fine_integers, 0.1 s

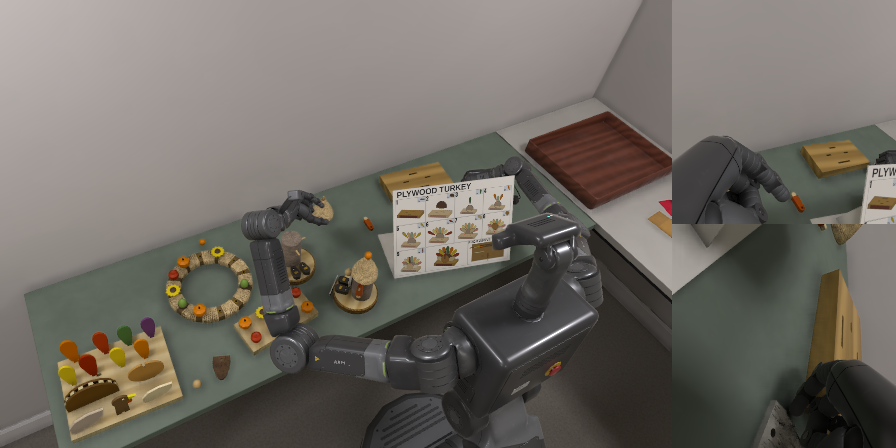R 624 -456 3, 43 -16 -89, 34 94 0, 35, tips 15 13 111, 15 81 112, 6 43 74, -9 40 66, -21 39 59. L 512 231 331, -24 -78 -57, -95 30 0, 27, tips 15 -18 124, 15 -76 126, 6 -44 74, -10 -40 66, -22 -39 60. Base. Camera -293 731 1374, 54 -37 -75, -49 -87 7
62417,-45580,289,4646,26311,-1174,3477,1488,1251,11103,1482,8144,11204,618,4311,7436,-947,3996,6615,-2096,3929,5923,51212,23131,33088,13491,-18315,7003,2690,1512,-1787,12449,1537,-7585,12590,612,-4369,7396,-998,-4014,6587,-2165,-3935,5967,0,0,0

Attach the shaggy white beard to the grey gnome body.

62510,-45598,-347,4630,26340,-1193,2836,1619,1679,10696,1603,7705,10809,597,4264,7507,-946,3989,6611,-2142,3924,5848,51283,23131,33040,13490,-18307,7002,2673,1522,-1764,12450,1533,-7589,12588,605,-4371,7380,-1001,-4015,6520,-2144,-3938,5969,-3,-5,0
